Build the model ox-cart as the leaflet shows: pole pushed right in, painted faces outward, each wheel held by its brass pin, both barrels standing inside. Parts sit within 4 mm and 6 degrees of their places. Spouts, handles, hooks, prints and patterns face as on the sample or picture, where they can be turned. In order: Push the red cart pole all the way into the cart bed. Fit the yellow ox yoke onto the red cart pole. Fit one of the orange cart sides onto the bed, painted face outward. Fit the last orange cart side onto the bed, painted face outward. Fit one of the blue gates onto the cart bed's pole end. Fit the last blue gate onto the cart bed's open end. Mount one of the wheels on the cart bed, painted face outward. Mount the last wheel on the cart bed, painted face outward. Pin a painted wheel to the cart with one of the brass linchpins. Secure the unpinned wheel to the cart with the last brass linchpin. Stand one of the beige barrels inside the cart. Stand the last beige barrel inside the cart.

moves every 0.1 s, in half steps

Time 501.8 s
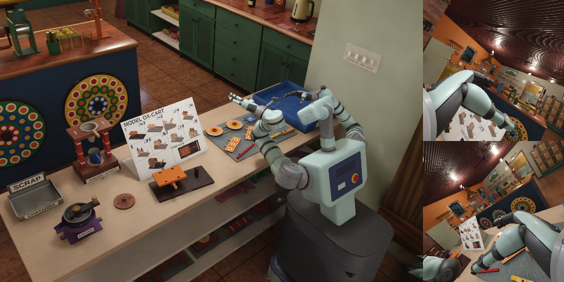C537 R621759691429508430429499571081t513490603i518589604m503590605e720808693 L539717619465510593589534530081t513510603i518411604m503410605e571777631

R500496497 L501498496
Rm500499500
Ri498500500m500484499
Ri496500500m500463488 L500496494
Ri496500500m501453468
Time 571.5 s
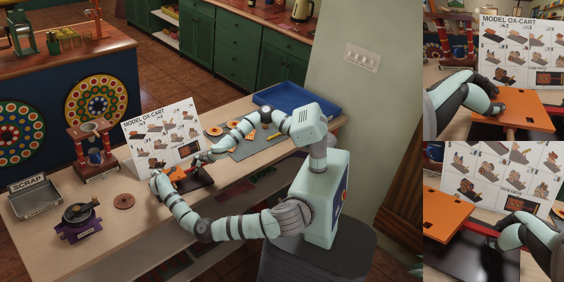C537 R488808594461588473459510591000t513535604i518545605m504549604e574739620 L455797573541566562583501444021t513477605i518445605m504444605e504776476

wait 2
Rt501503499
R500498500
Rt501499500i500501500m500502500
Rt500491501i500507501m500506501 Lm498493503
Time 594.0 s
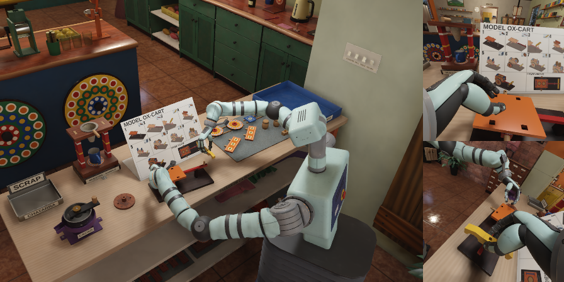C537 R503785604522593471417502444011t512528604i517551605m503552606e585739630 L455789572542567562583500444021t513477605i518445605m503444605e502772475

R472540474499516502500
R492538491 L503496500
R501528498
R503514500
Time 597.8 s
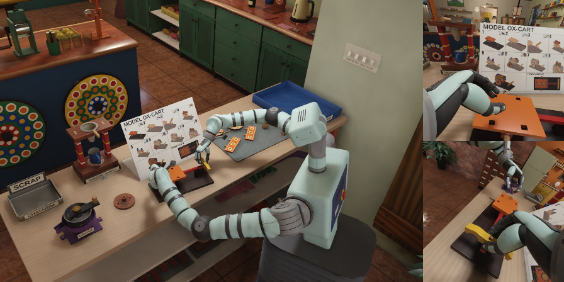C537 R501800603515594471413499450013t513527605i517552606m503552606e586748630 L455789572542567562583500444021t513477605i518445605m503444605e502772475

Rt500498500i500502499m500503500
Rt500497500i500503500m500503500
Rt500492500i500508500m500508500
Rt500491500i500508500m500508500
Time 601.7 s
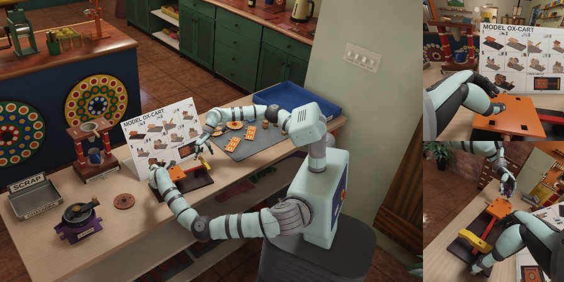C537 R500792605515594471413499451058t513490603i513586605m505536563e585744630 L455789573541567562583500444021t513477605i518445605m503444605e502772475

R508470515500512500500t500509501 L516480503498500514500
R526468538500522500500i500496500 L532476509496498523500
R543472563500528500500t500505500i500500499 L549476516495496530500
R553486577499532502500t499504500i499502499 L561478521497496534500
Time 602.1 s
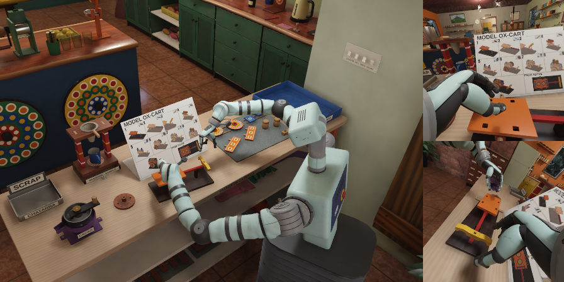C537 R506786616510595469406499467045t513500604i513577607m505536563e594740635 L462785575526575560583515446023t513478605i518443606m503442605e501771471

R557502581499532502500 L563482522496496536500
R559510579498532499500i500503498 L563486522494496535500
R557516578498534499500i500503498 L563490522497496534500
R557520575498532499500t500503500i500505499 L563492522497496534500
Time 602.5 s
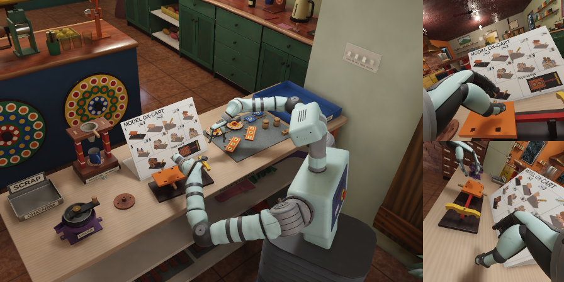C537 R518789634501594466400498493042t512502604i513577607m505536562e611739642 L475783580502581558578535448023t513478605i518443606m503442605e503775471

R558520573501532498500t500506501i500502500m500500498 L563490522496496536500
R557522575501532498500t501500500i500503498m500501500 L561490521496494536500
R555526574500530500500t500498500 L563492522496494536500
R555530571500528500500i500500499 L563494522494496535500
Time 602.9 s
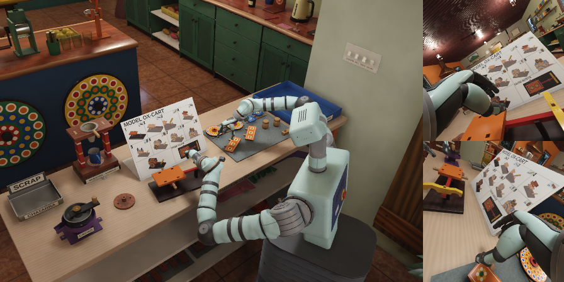C537 R529794649494594466401499514042t513504605i513579606m505537562e624739644 L486781585480581556569552449023t513478605i518443606m503442605e507782478

R554534570498528499500i500497500 L561496521494496535500
R550542564500528500500t500504500m500500499 L557494520497496531500
R545548555501526498500t500499500i500499500m500499500 L548494517498496527500
R530546533501520498500t500502500i500499500 L535496511497498519500
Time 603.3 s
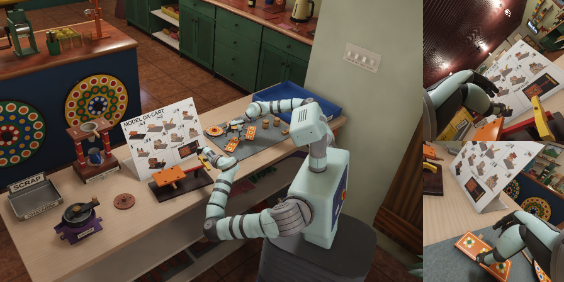C537 R541806665488594468407500536041t513504605i513577606m505537562e632741644 L499780590458575552555566449023t513478605i518443606m503442605e512787486

R515538513500512500500t500498500 L525498505498500512500
R504524501500508500500 L516496503499500510500
R501512496 L513496503499498507500
L508496499499498504500
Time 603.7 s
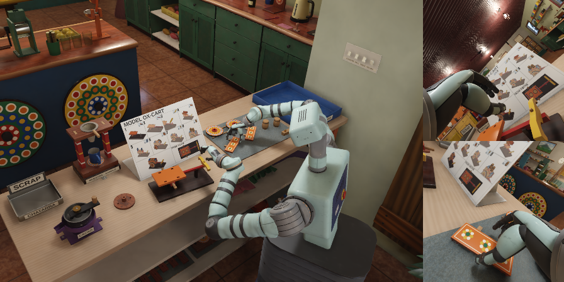C537 R542811666486594468409500541041t513503605i513576606m505536562e632744644 L502780592453572551552569449023t513478605i518443606m503442605e514788489

R501498496
L503498497
hold
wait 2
R500496497
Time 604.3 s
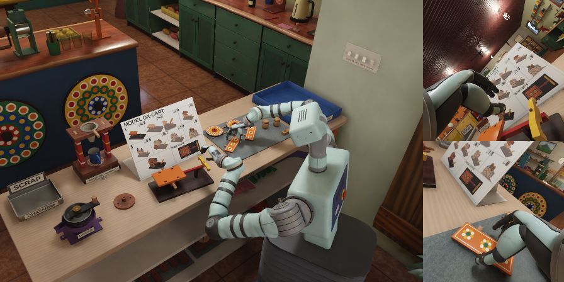C537 R541811666486594468409500540041t513502605i513576606m505536562e632744644 L503780592453572550551569449023t513478605i518443606m503442605e514788489

R498496496 L500496497
hold
hold
hold
R500504494
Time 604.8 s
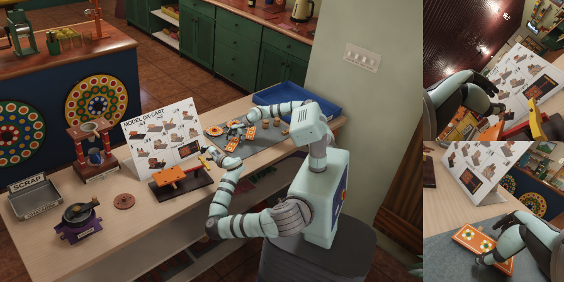C537 R541812666486594468409500540041t513502605i513576606m505536562e632744644 L502780592453572550551569449023t513478605i518443606m503442605e514788489

R499516492
R499522492
R499524492
R498516493
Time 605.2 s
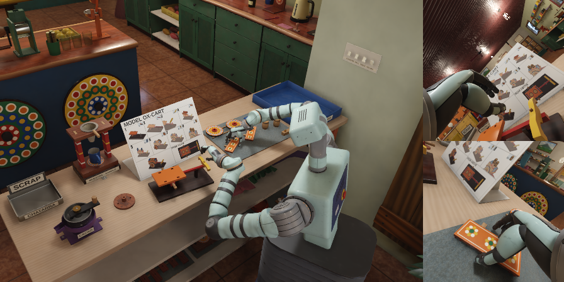C537 R541817664486594468409500540041t513502605i513576606m505536562e631746644 L502780592453572550551569449023t513478605i518443606m503442605e514788489

R500508494
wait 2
Rt500501500i500499500
Rt500504500i500497500
Ri500497500
Ri500497500
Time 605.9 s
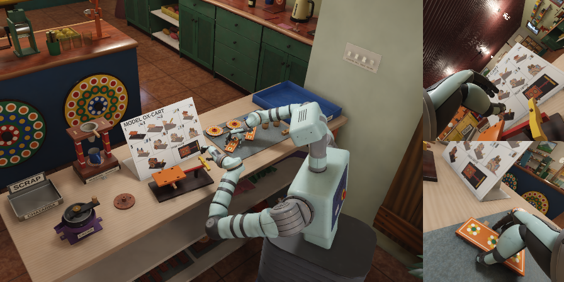C537 R541818664486594468409500540037t513505605i513574606m505536562e630747644 L502780592453572550551569449023t513478605i518443606m503442605e514788489

Rt500503500i500497500
Rt500503500i500496500
Rt500503500
Rt500503500i500496500
Rt500503500i500496500
Rt500504500i500496500
Rt500499500i500499500
Rt500504500i500496500m500500499
Rt500506499i500493499m501500497
R500486497t501507499
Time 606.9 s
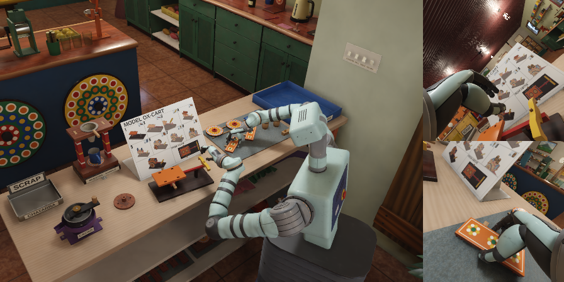C537 R541818664486594468409500540029t512510605i513568606m505536562e630747644 L502780592453572550551569449023t513478605i518443606m503442605e514788489

R500474497t501508499i501492499m500500497
R503468497m500500497
R501468496
R501476496m500500497
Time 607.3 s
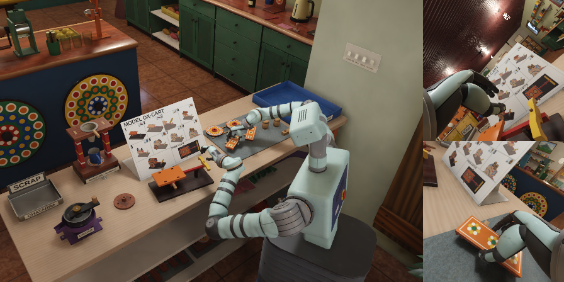C537 R541813664486594468409500541028t513511604i513567605m505536558e632744644 L502780592453572550551569449023t513478605i518443606m503442605e514788489

R501484498
hold
R500494497m500501498
hold
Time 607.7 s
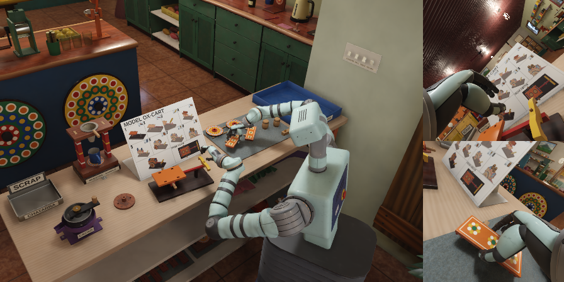C537 R541811664486594468409500541029t513511604i513567605m505536555e632743644 L502780592453572550551569449023t513478605i518443606m503442605e514788489

hold
R501490496498500506500 L508490499500500506500
R501482496495500515500 L519486503500498513500
R501474493492502522500 L539492510497496521500e515500529
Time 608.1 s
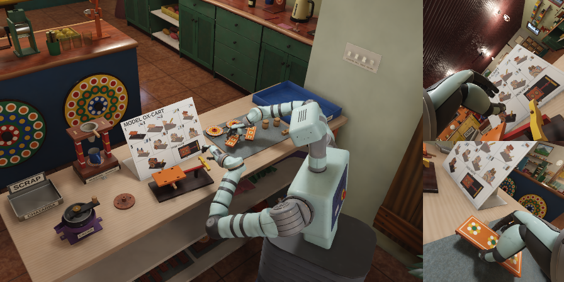C537 R540810664483593467409497540029t513511604i513567605m505537554e634744644 L503779592450571550549571449023t513478605i518443606m503442605e515788491

R500468487488502529500 L558502518498494530500e524506539
R497466479484504534500 L570510523497492534500e535514545
R492470472484508534500 L573516523497492534500e542516546
R487474466484514531500 L573518523497492534500e543512545
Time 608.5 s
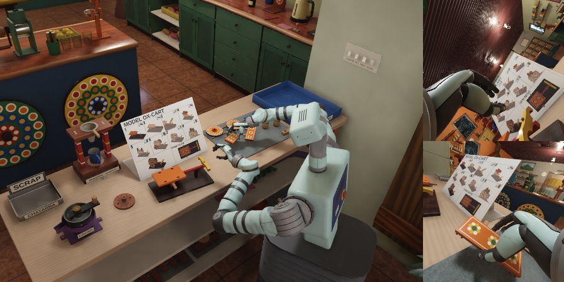C537 R539803660459581459413479545029t513511604i513567605m505537554e641748643 L518781597431556545532580450023t513478605i518443606m503442605e522791500

R484478460482518530500 L573522523497492534500e546510545
R482482456484520525500 L574526524498494533500e549508544
R479482451482524521500 L573526525498494533500e546498547
R476482445480528514500 L556524524498494527500e535486545
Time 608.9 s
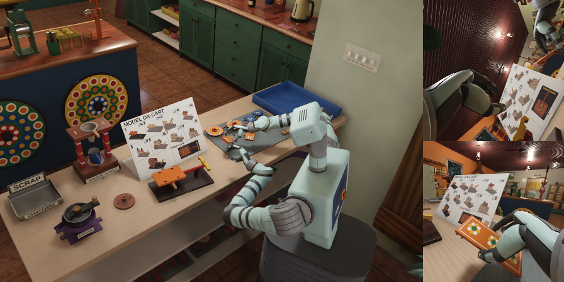C537 R534799651438566458427471562029t513511604i513567605m505537554e646754642 L533786603416536540513585450023t513478605i518443606m503442605e533793510

R476484442478528505500e485494503 L534520521499496520500e524482536
R473484443478528495500e472484505 L512512513498498512500e512482523
R473486443480526486500e459476507 L499504504499500504500e500486513
R474488444483522477500e454470508 L497500500
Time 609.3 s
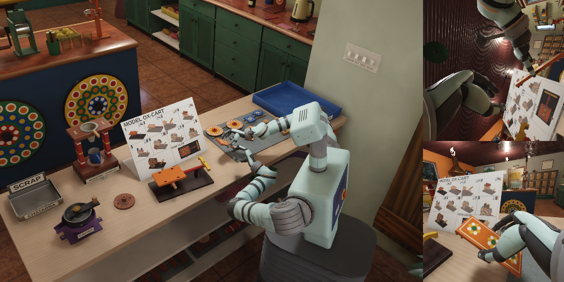C537 R527796639430561462442484580029t513511604i513567605m505537554e641751643 L537790607411527537505586449023t513478605i518443606m503442605e536789516

R476488445482518472500e445468506
R478486449482512469500 L500496497500500500500
R478488452483508467500
R479488453485504466500
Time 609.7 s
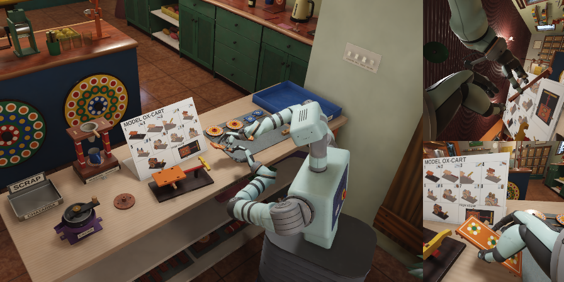C537 R522795628441570460450507586029t513511604i513567605m505537554e629744644 L537790607411527537505586449023t513478605i518443606m503442605e536789516

R481488455486498464500
R481488455486496464500
R482488456486494464500
R488488456487490466500
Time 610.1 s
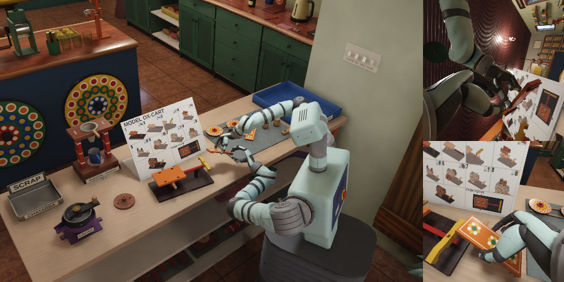C537 R518793618463579451453530583029t513511604i513567605m505537554e616739643 L537790607411528537505586449023t513478605i518443606m503442605e536789516

R493488459488488468500
R500488469490490475500
R505490478491494482500
R508492488495496490500
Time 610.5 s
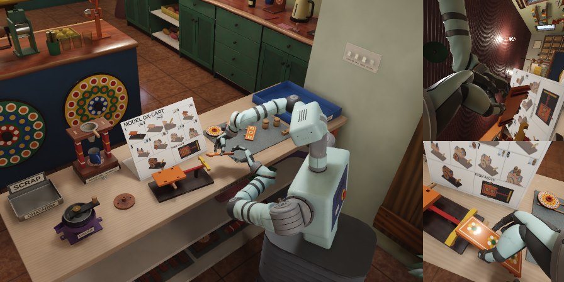C537 R518792612481580443454544577029t513511604i513567605m505537554e608736641 L537790607411528537505586449023t513478605i518443606m503442605e536789516

R506494492498496496500
R503494497500498497500
R500496497
hold
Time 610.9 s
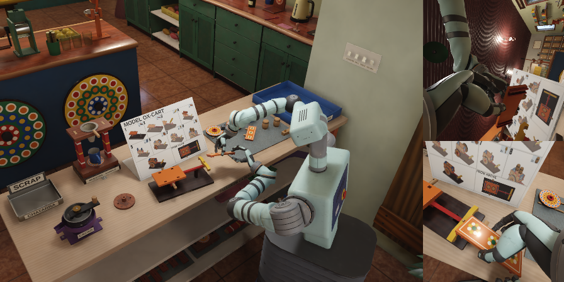C537 R519791611485579441454547575029t513511604i513567605m505537554e608736640 L537790607411528537505586449023t513478605i518443606m503442605e536789516

hold
L493498502
L484500507501498498500e494486508
L478502507e490478512
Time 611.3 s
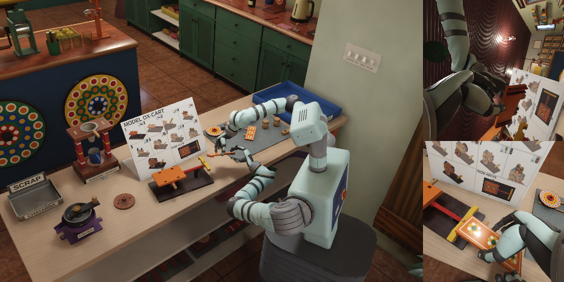C537 R519791611485579441454547575029t513511604i513567605m505537554e608736640 L536790607411528537505586449023t513478605i518443606m503442605e536788517

L475504508501498498500e488476511
L474502509e489478509
L476502506e492482506
L485502503
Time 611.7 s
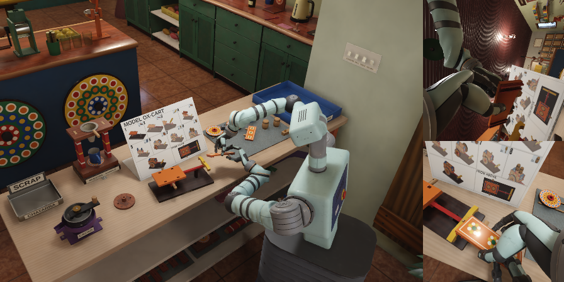C537 R519792611485579441454547575029t513511604i513567605m505537554e608736640 L530792610411528536507586450023t513478605i518443606m503442605e534783518

L492500501
hold
hold
Lt500495500i500504500m500503500
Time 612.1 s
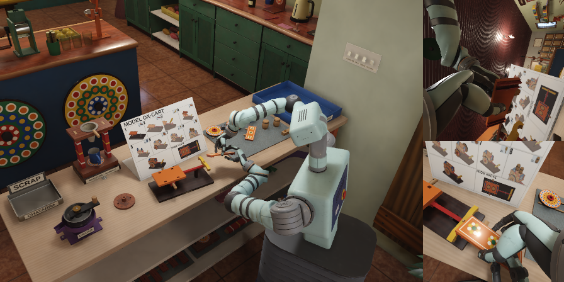C537 R519792611485579441454547575029t513511604i513567605m505537554e608736640 L528792611411528536507586450023t513478605i518443606m503442605e533783519

Lt500493500i500506500m500505500
Li500506500
Lt500494500i500506500m500505500
Lt500494500i500506500m500505500
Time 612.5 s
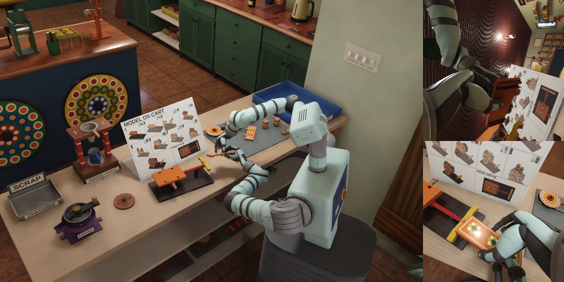C537 R519792611485579441454547575029t513511604i513567605m505537554e608736640 L528792611411528536507586450009t513471605i518450606m503448605e533783519

Lt500494500i500506500m500505500
Lt500494500i500507500m500505500
Lt500499499i500501499m500505500
Lt500494498i500505498m500501499
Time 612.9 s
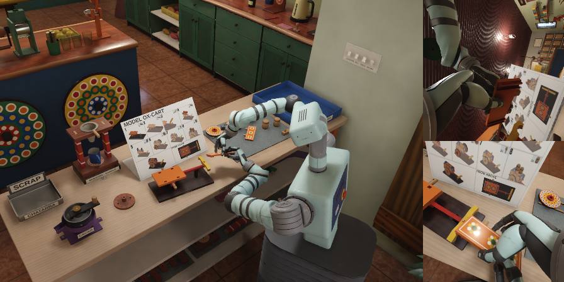C537 R519792611485579441454547575029t513511604i513567605m505537554e608736640 L528792611411528536507586450005t513470606i518453606m503453606e533783519

Lt501489496i499506497
Lt501488496m500501499
Li499506498m500502499
Lt501490497i500507498
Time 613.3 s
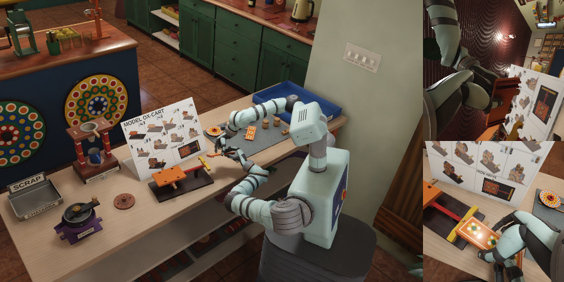C537 R519792611485579441454547575029t513511604i513567605m505537554e608736640 L528792611411528536507586450003t513468605i517452606m503452605e533783519

hold
hold
Rt500504500i500496500
Rt501500500i500499500
Rt500499500i500501500
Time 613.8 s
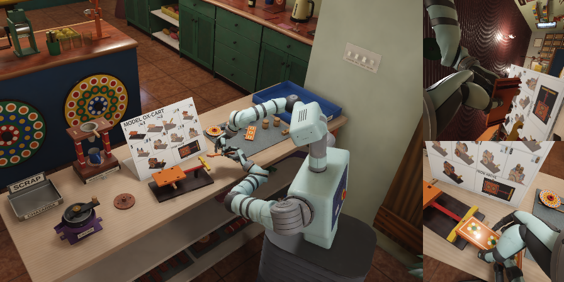C537 R519791611485579441454547575030t513510604i513568606m505537554e608736640 L528792611411528536507586450003t513468605i518453606m503452605e533783519

Rt500498500i500502500
Rt500498500i500502500
Rt500497500i500503500
Rt500494500i500506500m500499503
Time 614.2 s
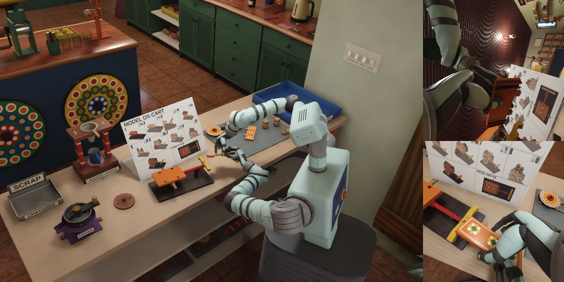C537 R519791611485579441454547575033t513508604i513570606m505537554e608736640 L528792611411528536507586450003t513468605i518453606m503452605e533783519

Rm500500505
Rm500500505
Rm500500505
R503488503
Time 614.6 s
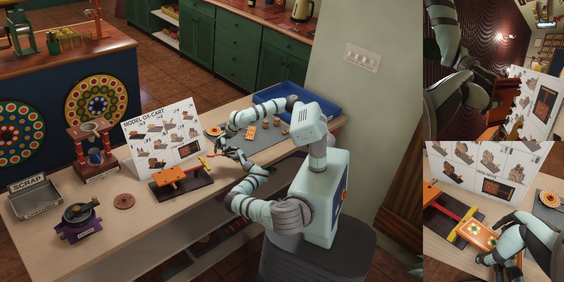C537 R519791611485579441454547575040t513503604i513575606m505537560e608736640 L528792611411528536507586450003t513468605i518453606m503452605e533783519

R505476512m500500503
R507462522
R511452530
R514446536502504501500 L498494493497500497500
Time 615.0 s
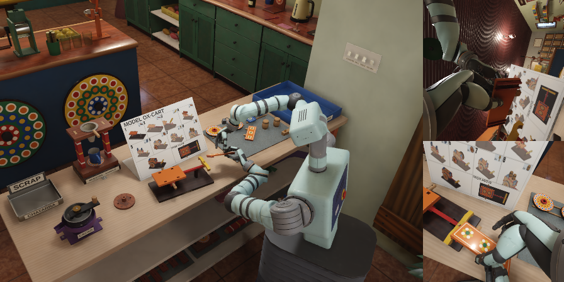C537 R521784616485579441454547575041t513502604i513575606m505537562e611733641 L528792611411528536507586450003t513468605i518453606m503452605e533783519

R519446542503506503500 L496490483494500495500
R530456554506510505500 L482480474487498491500
R543472573508512506500 L458464472479496485500
R551488585509514508500 L442450472474496481500e443460475
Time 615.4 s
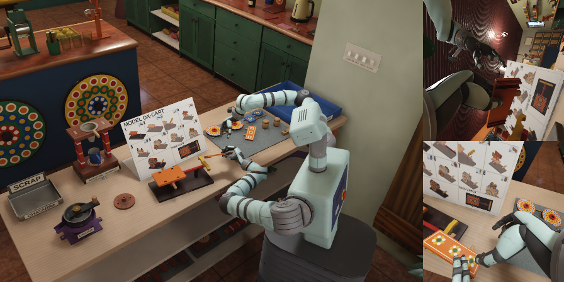C537 R527776629478581445458543580041t513502604i513575606m505537562e622729642 L524789606413539532514580441003t513468605i518453606m503452605e526781514

R555500589509514508500 L433448474474494481500e444452476
R557510588509514508500 L426452476473494482500
R557514588509514508500 L424454478472496481500
R555514586509514508500 L423458476473496479500
